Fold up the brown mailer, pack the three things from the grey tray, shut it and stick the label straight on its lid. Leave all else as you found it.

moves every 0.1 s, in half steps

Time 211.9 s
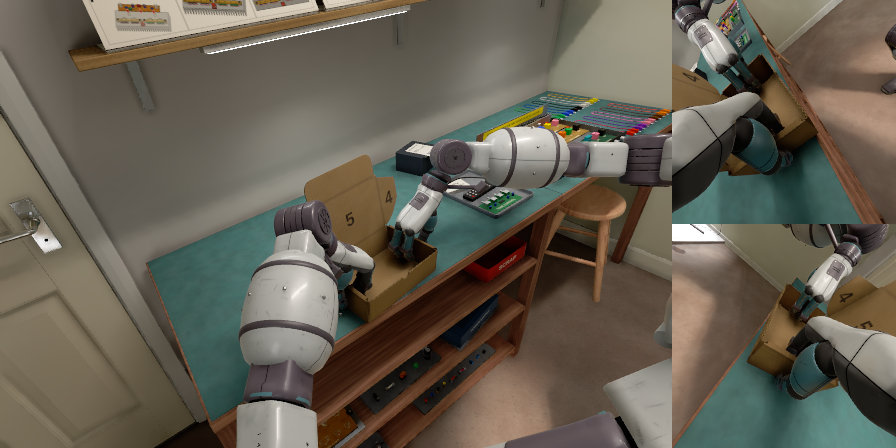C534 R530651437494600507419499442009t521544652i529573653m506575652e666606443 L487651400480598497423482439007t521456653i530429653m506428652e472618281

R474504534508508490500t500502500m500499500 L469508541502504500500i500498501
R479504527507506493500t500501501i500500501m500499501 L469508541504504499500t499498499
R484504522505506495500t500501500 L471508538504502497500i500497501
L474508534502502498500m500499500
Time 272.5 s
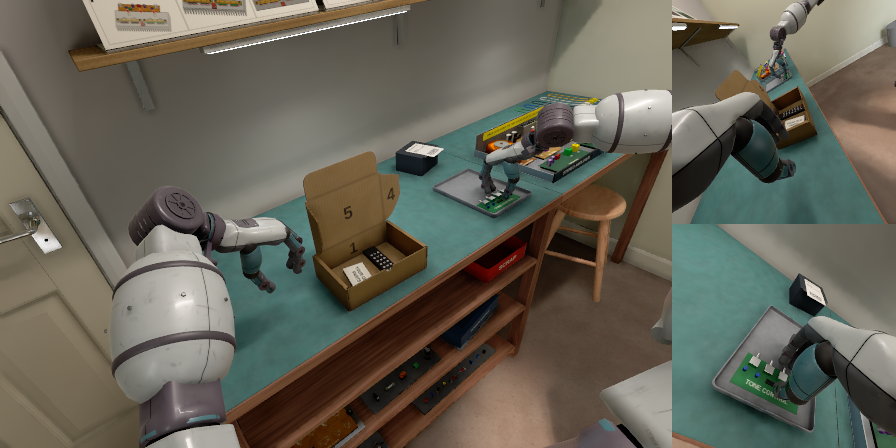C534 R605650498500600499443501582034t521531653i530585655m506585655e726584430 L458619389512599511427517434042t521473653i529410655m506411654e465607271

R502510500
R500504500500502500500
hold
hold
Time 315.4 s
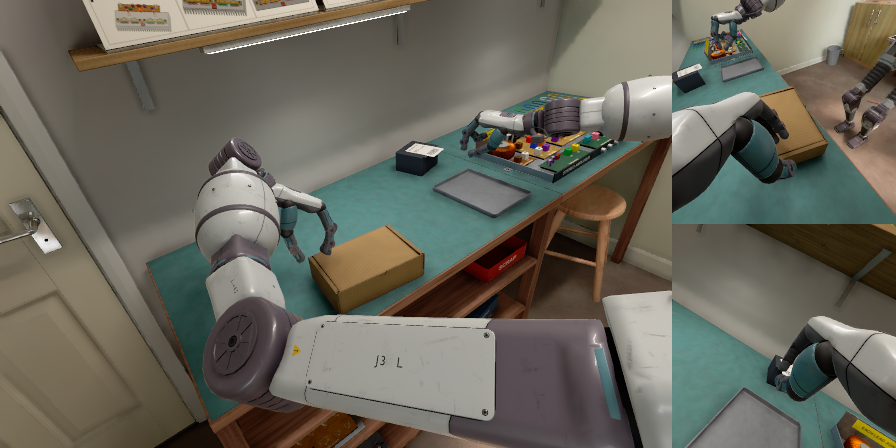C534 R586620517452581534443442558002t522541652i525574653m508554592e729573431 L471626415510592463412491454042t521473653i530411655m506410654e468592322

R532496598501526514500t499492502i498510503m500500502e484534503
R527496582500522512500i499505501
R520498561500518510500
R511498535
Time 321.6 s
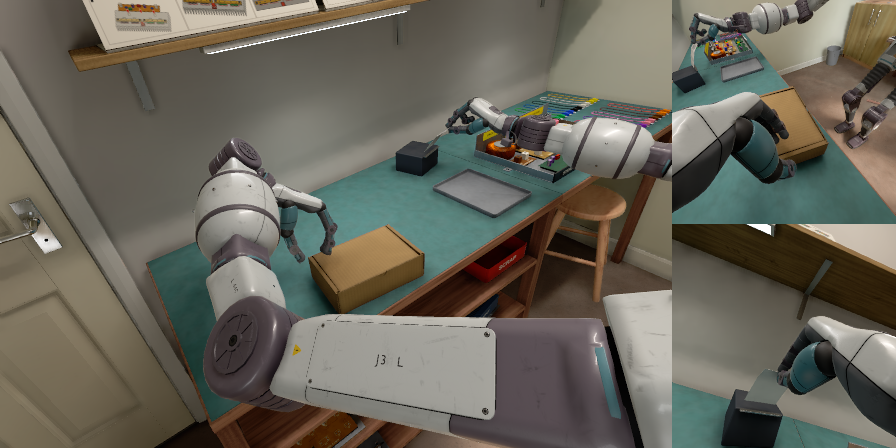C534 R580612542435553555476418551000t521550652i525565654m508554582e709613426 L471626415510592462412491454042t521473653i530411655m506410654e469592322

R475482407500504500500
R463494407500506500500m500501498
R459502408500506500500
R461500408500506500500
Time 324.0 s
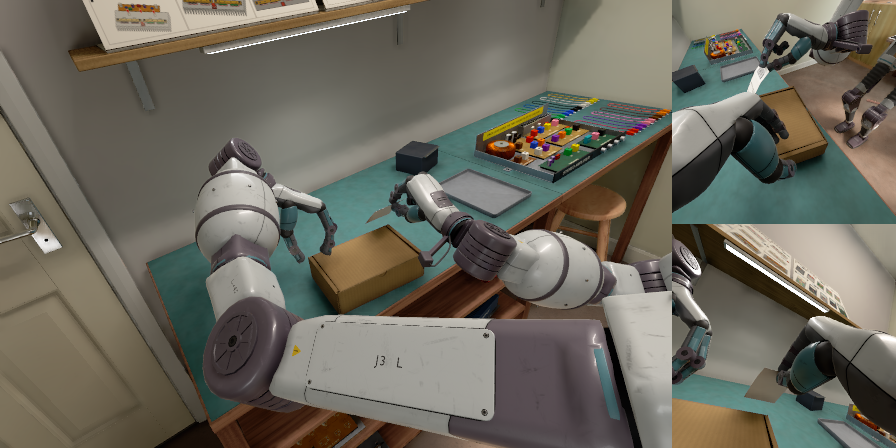C534 R519612432456553572493418557000t522549652i525566654m509555581e651657393 L471626415510592462412491454042t521473653i530411655m506410654e468592322

R420510439500508500500t502503499i500497499e403510454
R423510440500508500500t503504499i501496499e407506455
R435506450500506500500i500497499e425502462
R452506463500504500500t503505499i501496499m500501499e445500470
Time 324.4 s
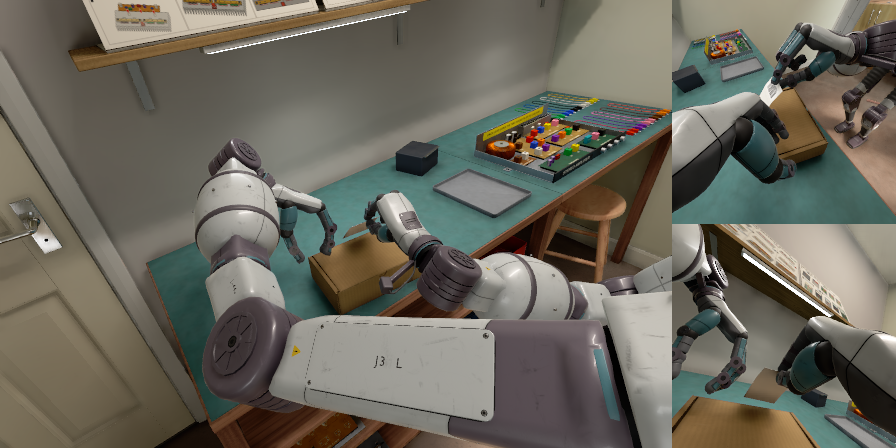C534 R504613420460553575496418557000t522549652i525566654m509555581e632658384 L471626415510592462412491454042t521473653i530411655m506410654e469592322

R475504478t503506498i501495498
R493502493t502503499i500497499
hold
Rm500499501
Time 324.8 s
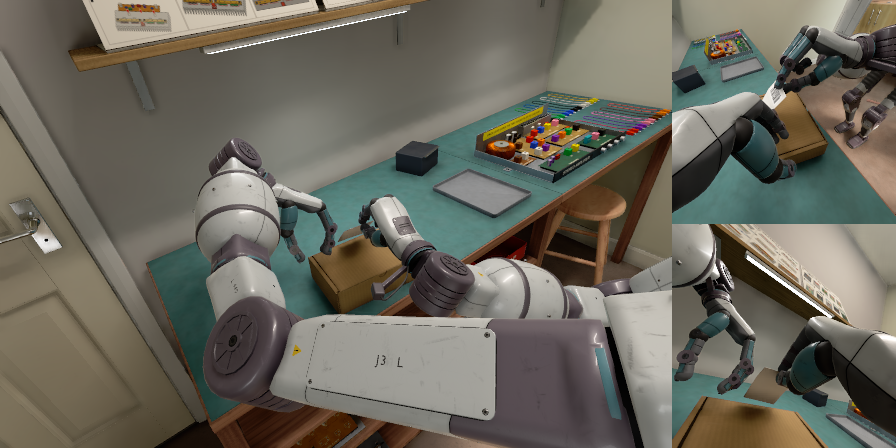C534 R502614419460553575497418557000t522549652i525566654m509556580e628658382 L471626415510592463412491454042t521473653i530411655m506410654e469592322

R500502500
R502508500
R502516498
R503524495500498500500
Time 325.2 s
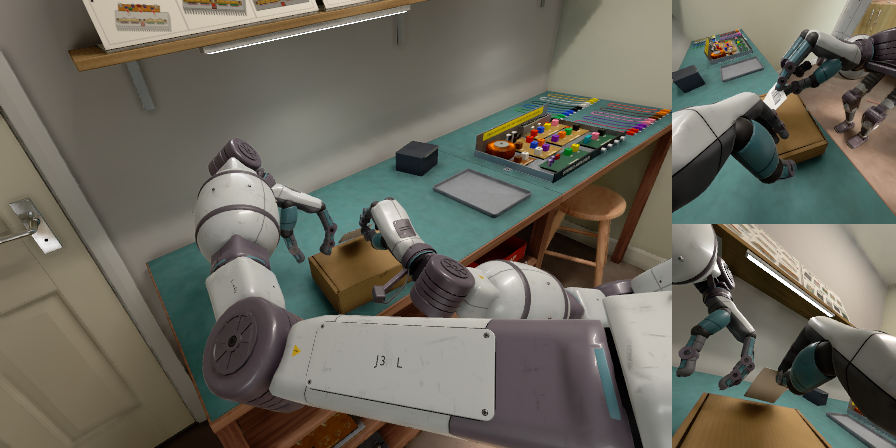C534 R502616418460553575496418557000t522549652i525566654m509555581e629659381 L471626415510592463412491454042t521473653i530411655m506410654e469592322

R505528493
R506530491
R505528487e516506497 L502500502
R507528484 L514502507e496492501
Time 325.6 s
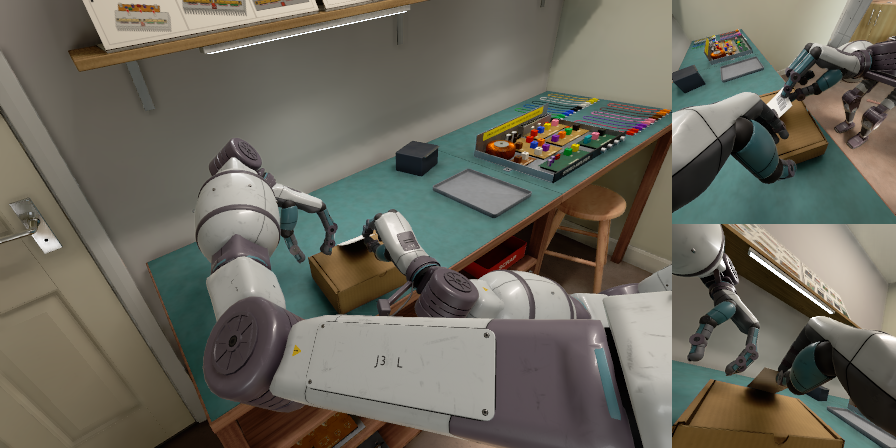C534 R503621417460553575496418556000t522549652i525566654m509555581e633660380 L471626415510592463412491454042t521473653i530411655m506410654e469592322

R507528484 L527504515e494484501
R507528486 L541504522e502492508
R507528486 L553504528e511504516
R506524491 L559508531e516512519
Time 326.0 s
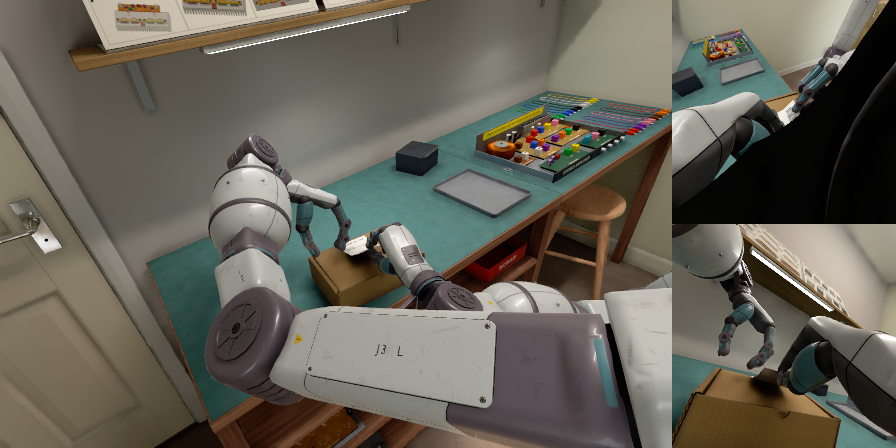C534 R505628413460553575496418556000t522549652i525566654m509555581e636662378 L481627420510592462412491454042t521473653i530411655m506410654e469591324

R505518493 L557510529e514512520
R501512496 L550518527
L541524522
L523524512
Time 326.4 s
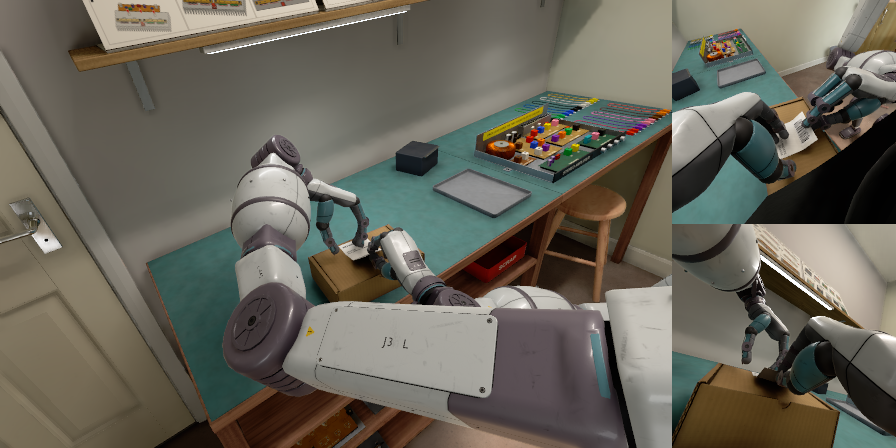C534 R505630412460553575496418556000t522549652i525566654m509555581e637663377 L491631426510592462412491454042t521473653i530411655m506410654e472594328

L509520502
L500516500
R500500500 L498516498
L498514498m499499502
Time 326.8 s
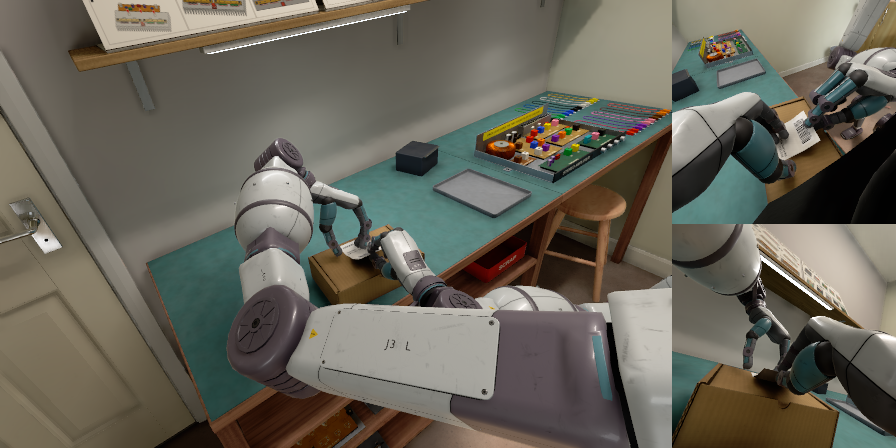C534 R506630412460553575496418556000t522549652i525566654m509555581e637662377 L491633426510592463412492454041t521473653i530411655m507412653e473595329

hold
Lm499497503
L496514499
Ri500498499 Lm498496503
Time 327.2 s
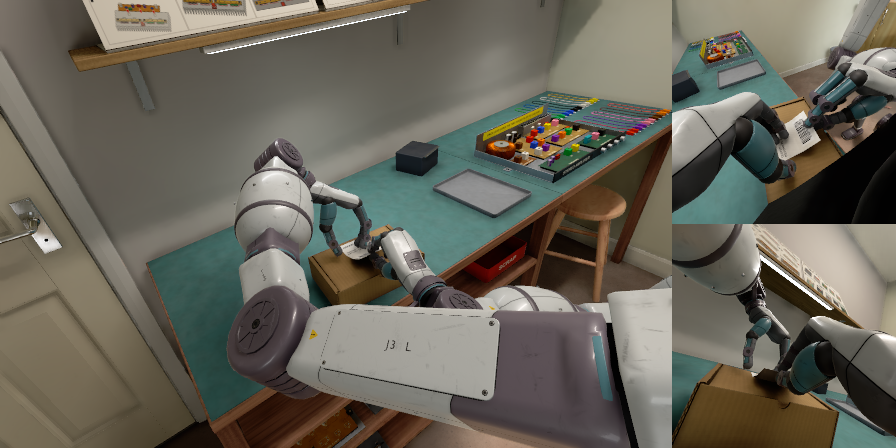C534 R506630412460553575496418556000t522549653i525566654m509555581e637663377 L491633426511593464411492454041t521473653i530411655m507413653e473595329

Rt500501500i500499500 Lm498495503
Rt500499500i500501500
Lm498494503
Rt500499500i500501500
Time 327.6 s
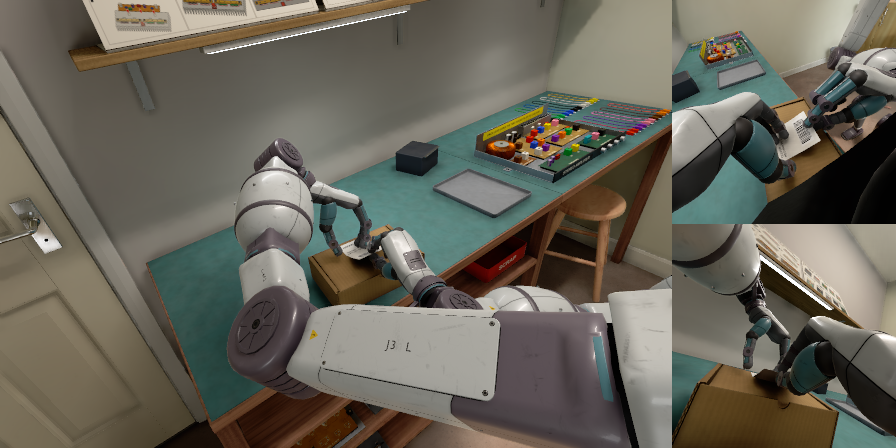C534 R506629412460553575496418556000t522548653i525567654m509555581e637663377 L492633426511593464411492454041t521473653i530411655m506413653e473595329

Rt500499500i500502500 Lm498493504
Rt500496500i499503500
Rt500491500i499508500m500500503 Lm499492504
Rt500489500i499508500m500498505
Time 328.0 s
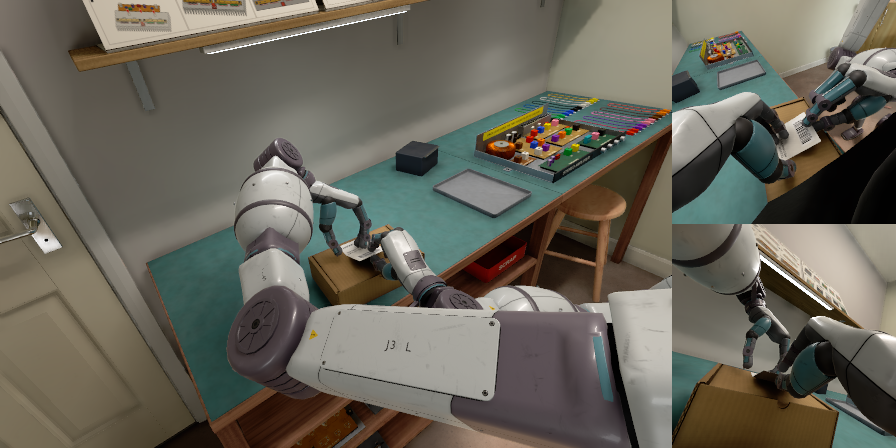C534 R506630412460553575496418556001t521542653i524572654m509555583e637663377 L491632426511593464411492454041t521473653i530411655m506413654e473595329

Rt500490500i499507500m500497506 Lm499491503
Rt501493500m500498505
Rm500500503
Rm500500503 Lm498490504
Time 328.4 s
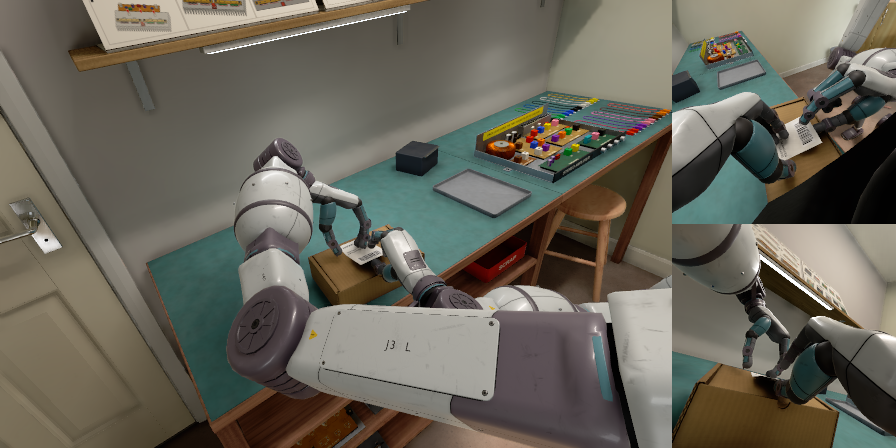C534 R506630413460553575496417556010t520534653i524577654m509553589e637662378 L491632426511593464411492454041t521473653i530411655m506412654e473595329

Rt502500500m500500503
R498500500498498498500t502501501m500501503
R496500503493500495500t500504501 Lm498490504
R497498507486500493500t500505500 Lm498489503
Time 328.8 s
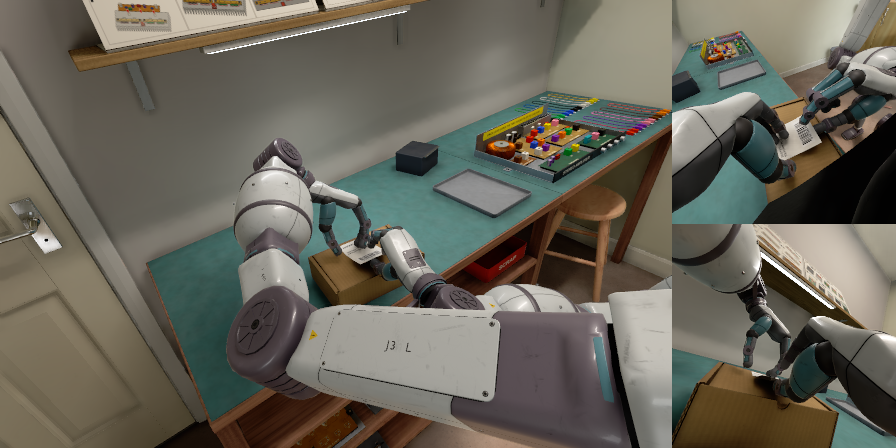C534 R505629412461556573494419559009t522536654i524577654m509553592e637663377 L491632426511593464412492454041t521473653i530411655m506412654e473595328

R495498507477500488500m500501501
R495496507471500486500
R495496507468500484500e460494484
R496496509468500484500t499500500
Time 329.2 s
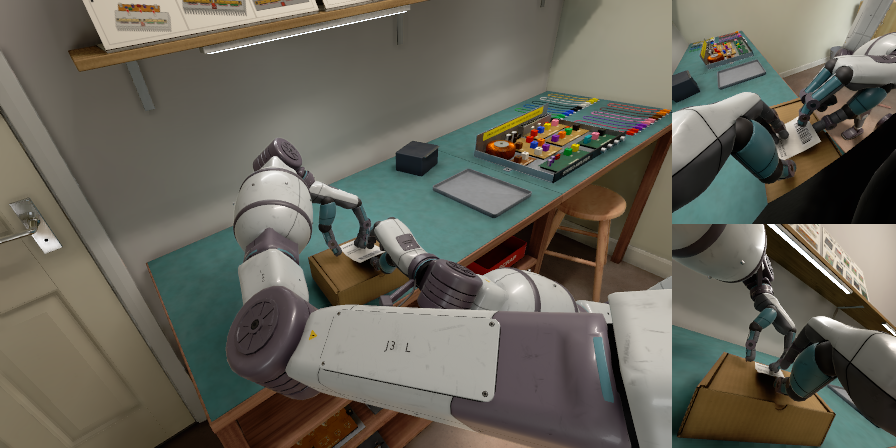C534 R505629413467574559487434574007t522538653i524577654m509554593e631662374 L491632426511593464412492454042t521473653i530411655m506411654e473595328

R496496509468500484500 Lm499489504
R496500509468500484500e449488490
R496500509468500484500e452480514
R494498509468500484500e452472536
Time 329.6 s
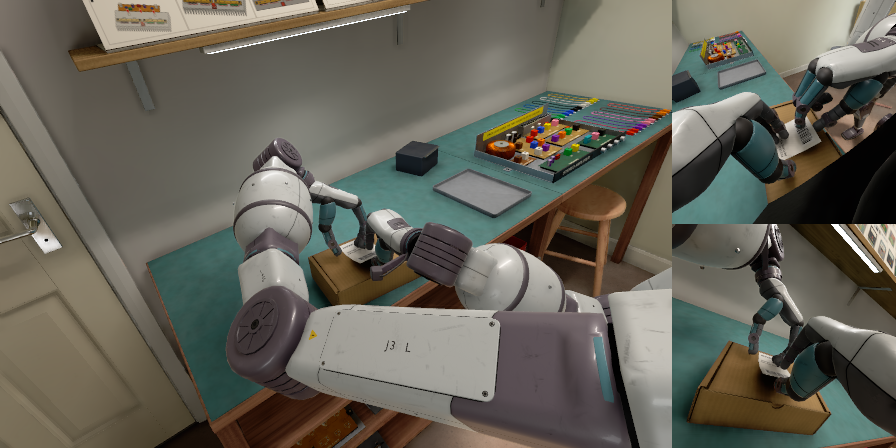C534 R505629414476588541480455587007t521538653i524577654m509554593e621660373 L491632426511593464412492454042t521473653i530411655m506411654e473595328

R494498509468500484500e454466544 Lm498488504
R496500509468500482500e456464546
R496500509468502482500e458462545
R496500509468500484500e462462544
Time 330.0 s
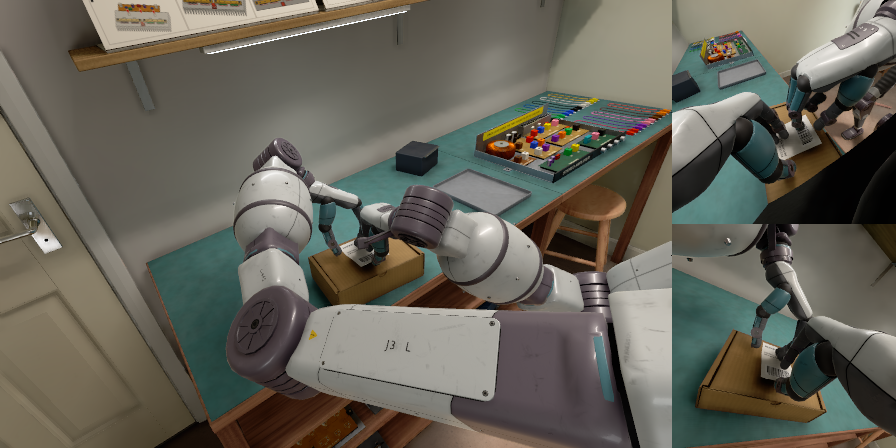C534 R505630414488597519476478595007t521538653i524577654m509554593e612652382 L491632426511593464412492454042t521473653i530411655m506411654e473595328

R496500509466500484500e462464536
R497502507468500484500e456480497
R500500498480500490500e463500460
R504500487e479514447 Lm498487504
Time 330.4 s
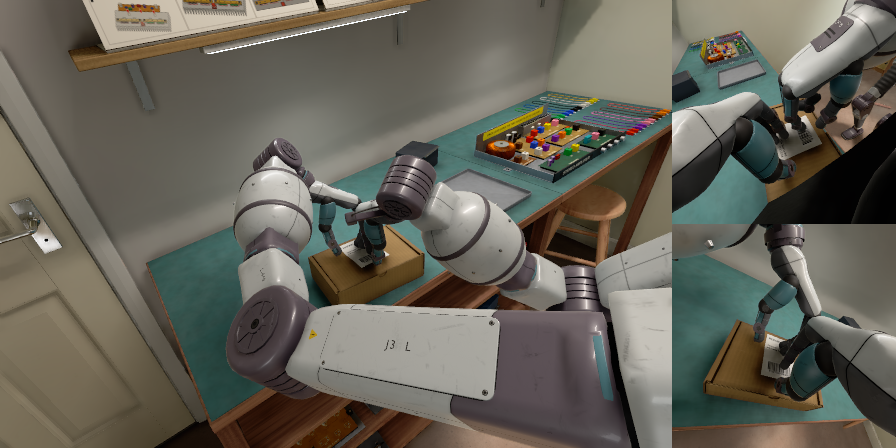C534 R505630413496600502475498597007t521538653i524577654m509554593e604648382 L491632426511593464412492454041t521473653i530411655m506411654e473595328

R507498484e490516451
R509500486e493514456
R506500489e495510466
R504502491e497508476
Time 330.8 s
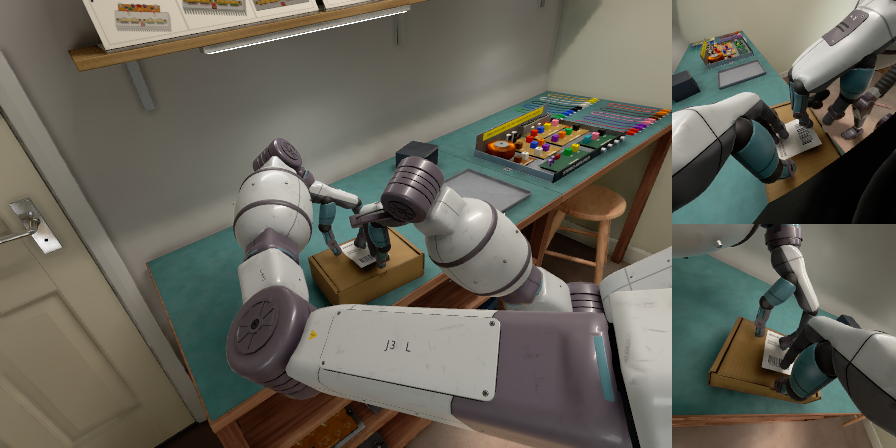C534 R507629409496600501475498597007t521538653i524577654m509554593e602651373 L491632426511593464412492454042t521473653i530411655m506411654e473595328

R501500496 Lm499487504
hold
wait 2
Lm498486504
hold
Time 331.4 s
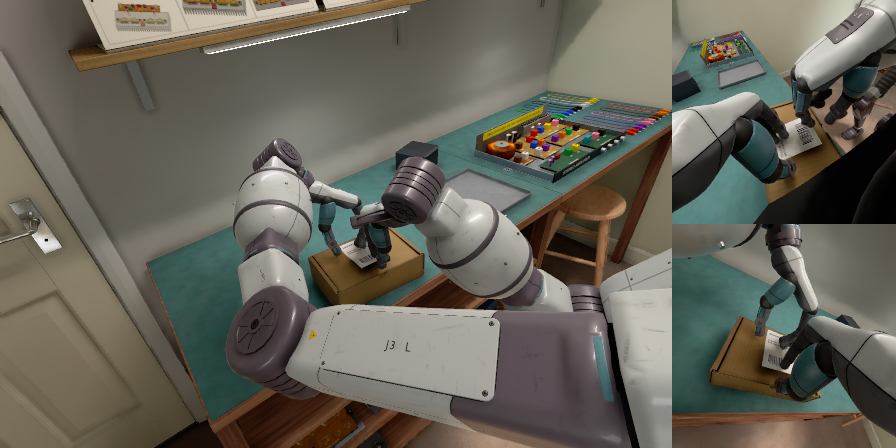C534 R507629409496600502475497597007t521538653i524577654m509554593e602651372 L491632426511593464412492454042t521473653i530411655m506411654e473595328

R497504505
hold
hold
hold
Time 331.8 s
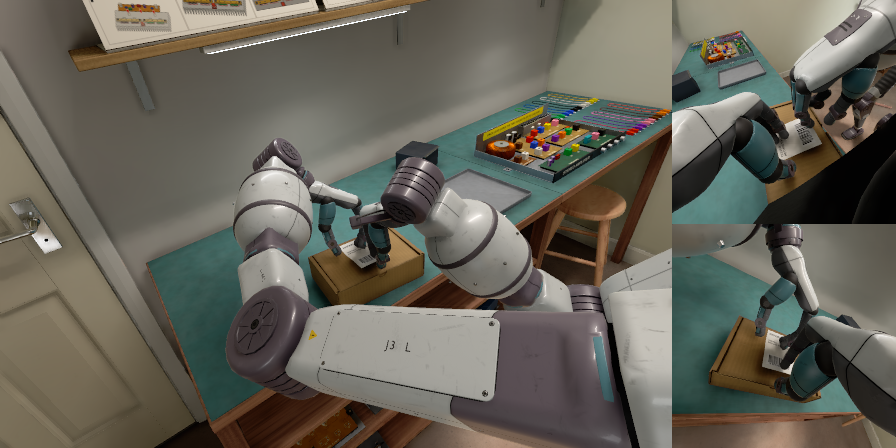C534 R507629409497600502475497597007t521538653i524577654m509554593e602651372 L491632426511593464412492454042t521473653i530411655m506411654e473595328

R521494504504496501500 L500514500
R546484507507492503500e541514520 L500510500
R573476518509488506500e569516547 L500506500
R585470528512484508500e586514562 L502504500500500502500
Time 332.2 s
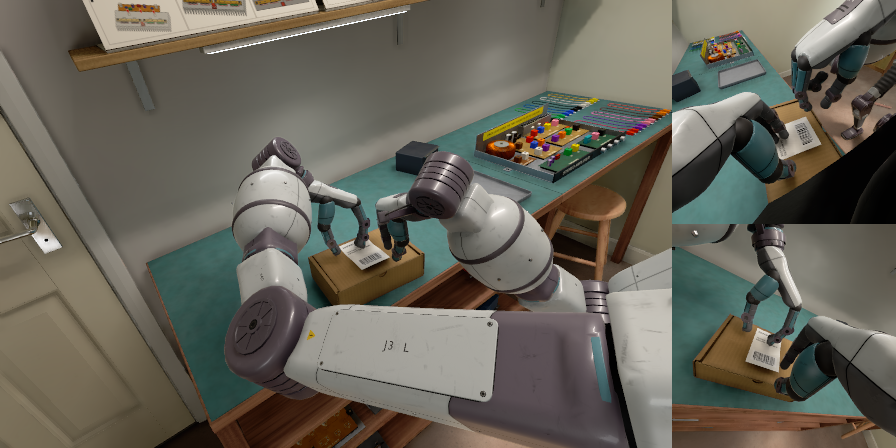C534 R518625412493599508469491595007t521538653i524577654m509554593e610654377 L491632426510593464412492454043t521473653i530411655m505408656e473595328

R592468541512482508500e591512557 L505502495512500508500
R589468547511484506500e589510545 L507500486523500514500m499491502
R588468550511484506500e589510539 L509500476530500516500m499494501
R585470548511484506500e591506537 L513502471532500516500m500499500
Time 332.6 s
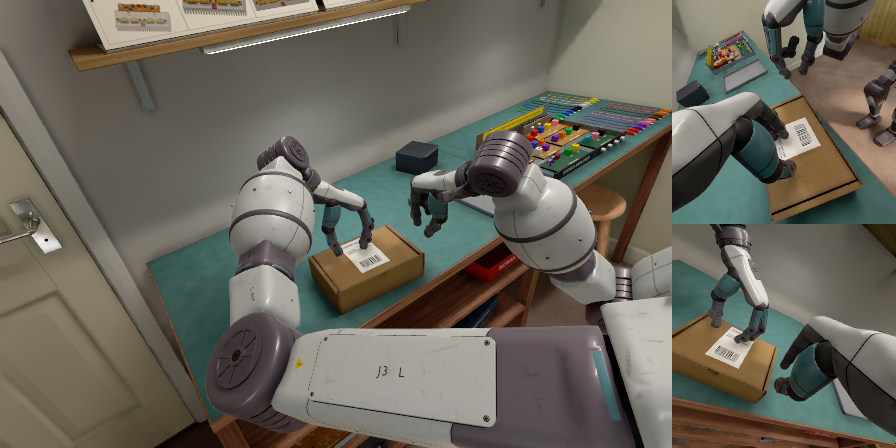C534 R534619421487598514459482590007t521538653i524577654m509554593e629656387 L492631424503597477412491453048t521473653i530411655m504399658e469597319

R571476541509486506500e588498543 L513508473530500516500m501505498
R553482530509490504500e571494537 L512512479527500513500m501509498
R530492516e540496518 L505516487516500507500m501509498
R509498506500498500500e513500505 L501514494m501507498
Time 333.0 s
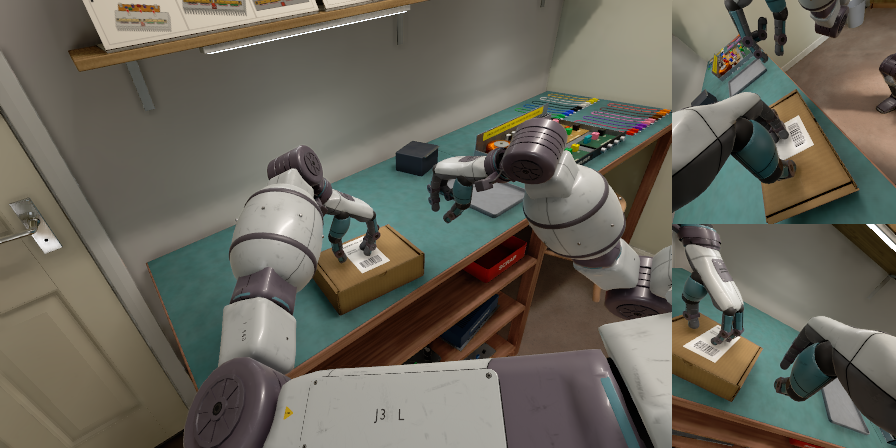C534 R546615428482597519453475585007t521538653i524577654m509554593e644656394 L494634420492600496413491451043t521473653i530411655m505408655e466600305

L498514498
R498502500500500500500 L498514500m500502499
R498502500 L498508500
L498504500i500499500m500501500
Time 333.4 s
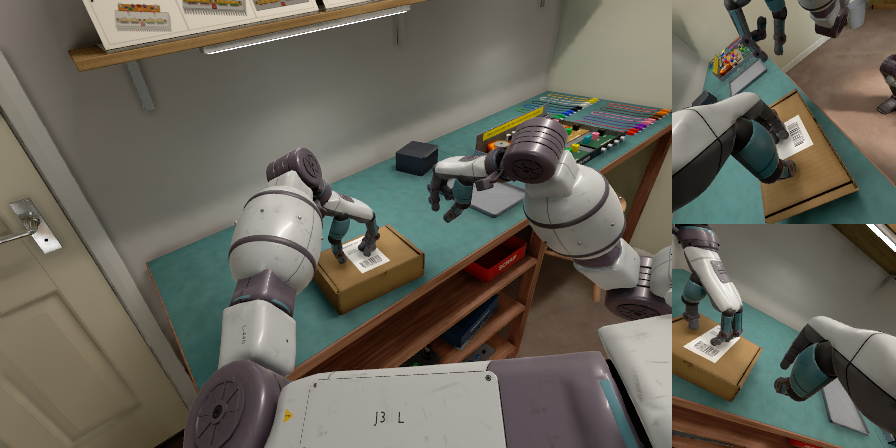C534 R546615428482597519453475585007t521538653i524577654m509554593e644656394 L494634420494600496413492451042t521473653i530412655m506411654e466600305

L498500500
L499496496
L510490480i500499500m500499501
L519488464
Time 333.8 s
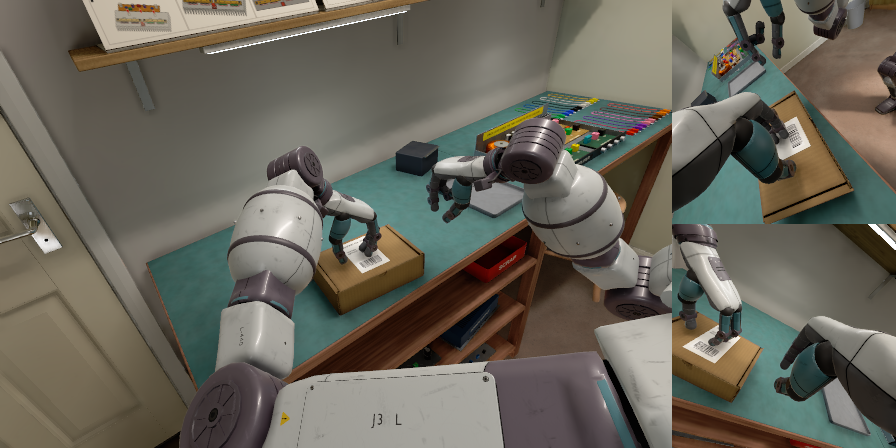C534 R545615428482597519453475585007t521538653i524577654m509554593e644656394 L495633418493600496413492451042t521473653i530410655m506411655e465600304

L523496454i500501500
L520506459i500501500
L512514477
L505518493
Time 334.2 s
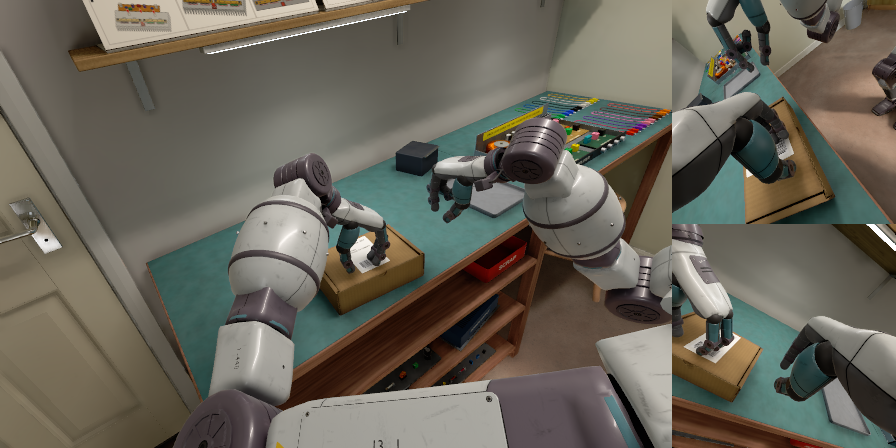C534 R545615428482597519453475585007t521538653i524577654m509554593e644656394 L498634411493600496413492451042t521473653i530411655m506410655e464601296

L500514500
L498512500
L498512498i500499500m500499500
hold
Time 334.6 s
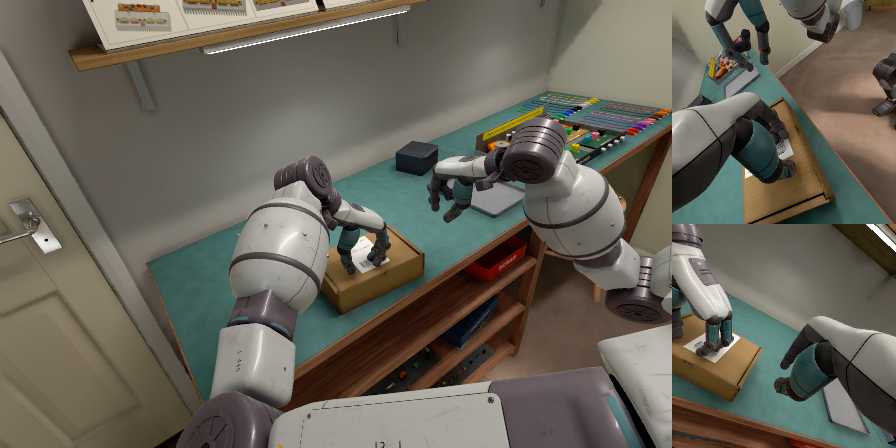C534 R546615428482597519453475585007t521538653i524577654m509554593e644656394 L499635411493600496413492451041t521473653i530412654m506412654e465602296

hold
Rt500496500i499505500 L498506500t500504500i500494500m500494501
Rt500492500i499508500 L498502500t500507500i500489500m500489501
Rt500489500i498511500 L498496500t500510501i500484500m500484501
Rt500488500i498511500 L496488499500498500500t500511500i500482499m500481500e493488497
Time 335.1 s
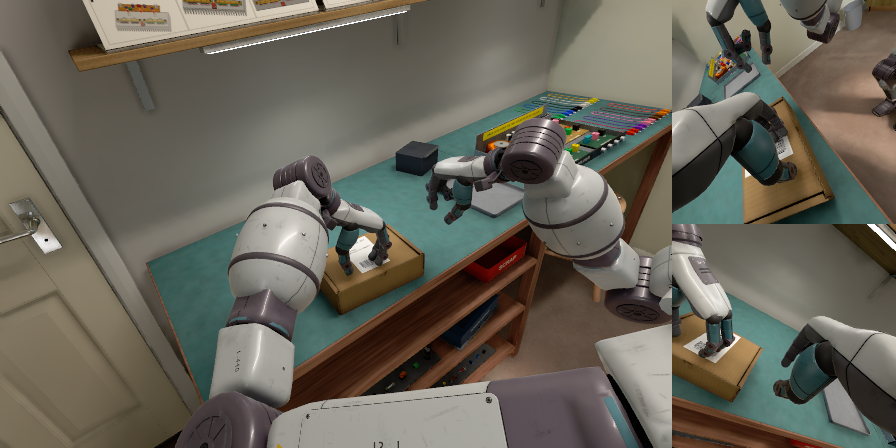C534 R545615428482597519453475585017t521532653i523584654m509554593e644656394 L498634411493600496413492451056t521479653i530402654m506404654e464602296

Rt501488500i499512500 L479462488504492497500t500512500i500489500m500480499
Rt500489500i499511500 L458438474507486493500t500510500m500492500
Rt500489500i499511500 L435438462508482490500t500506500i500500501m500500501
Rt500492500i500508500 L422454455508480488500m500505500
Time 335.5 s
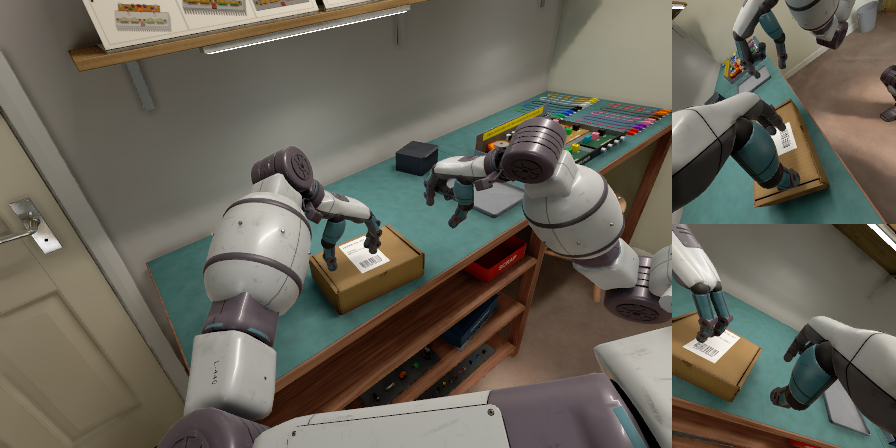C534 R546615428482597519453475585038t521518653i521598655m509554593e644656394 L491624407498600500418498443082t521492653i530391654m506388654e461597288

L413464452506482489500m500504500
L413466452506482491500e489474425
L415466454506482491500e490472429
L417466453506482491500e492474432
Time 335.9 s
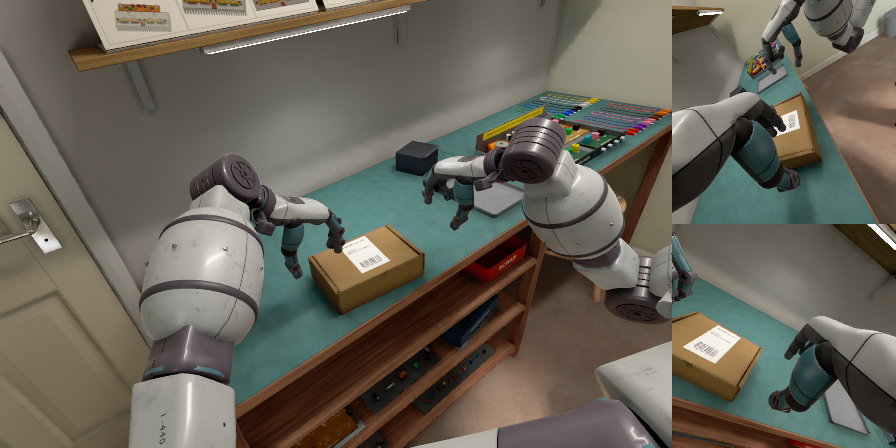C534 R545615428482597519453475585045t522513653i521603655m509554593e644656394 L473616397505600505426507433080t521492653i530392655m506392654e459592272

L431474461507484493500
L447478472505488495500
L473488485
hold
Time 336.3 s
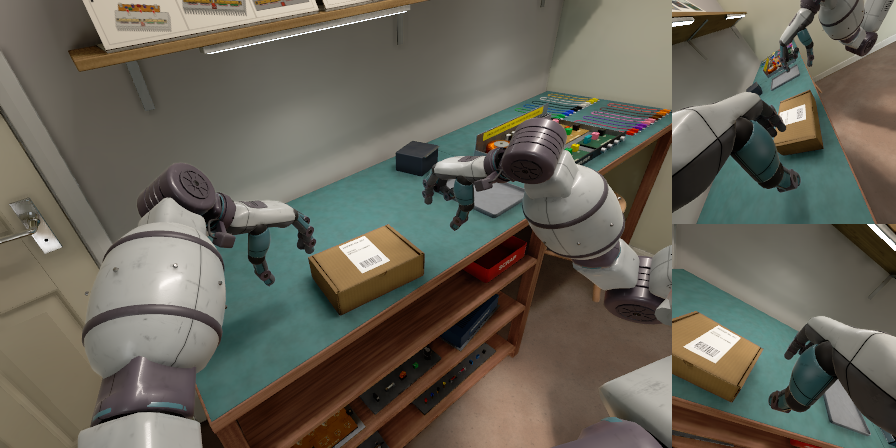C534 R545615428482597519453475585045t522513653i521603655m509554593e644656394 L462611390509599510433513427080t521492653i530392655m506392654e458589263

L500502502500500500500
hold
L500500500
hold
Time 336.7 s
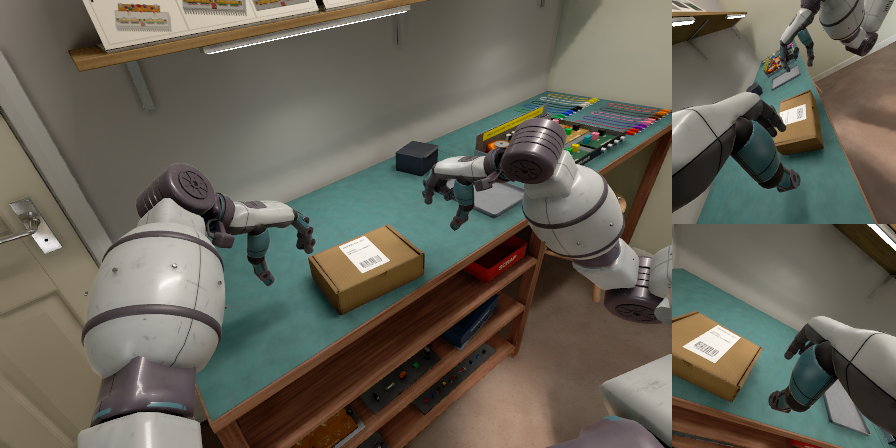C534 R545615428482597519453475585045t522513653i521603655m509554593e644656394 L462611390509599510433513427080t521492653i530392655m506392654e458589263

R502498500
R502498498
hold
hold
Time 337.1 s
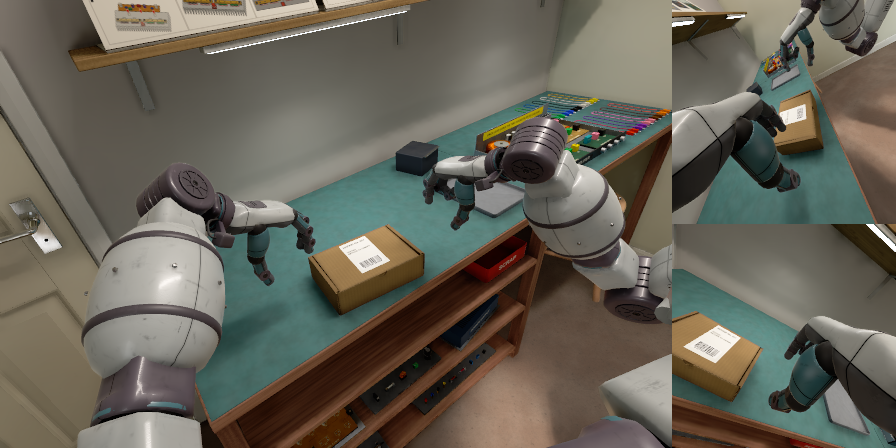C534 R546615427482597519453475585045t522513653i521603655m509554593e644656394 L462611390509599510433513427080t521492653i530392655m506392654e458589263

hold
hold
hold
hold
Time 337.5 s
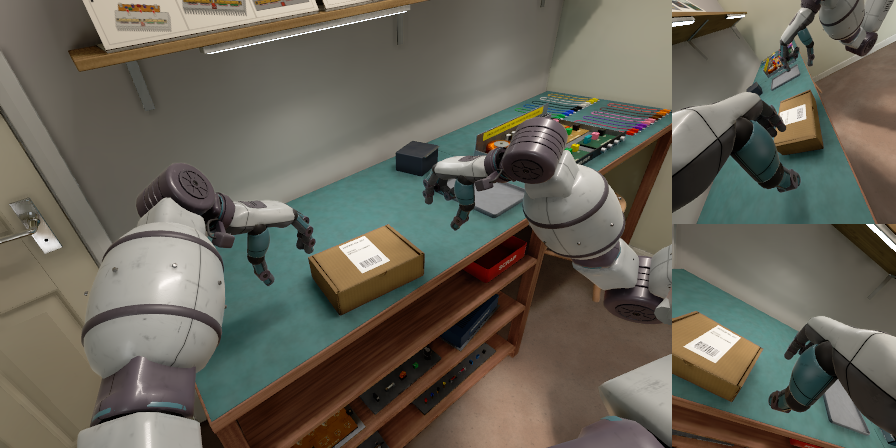C534 R546615427482597519453475585045t522513653i521603655m509554593e644656394 L462611390509599510433513427080t521492653i530392655m506392654e458589263

hold
hold
hold
hold
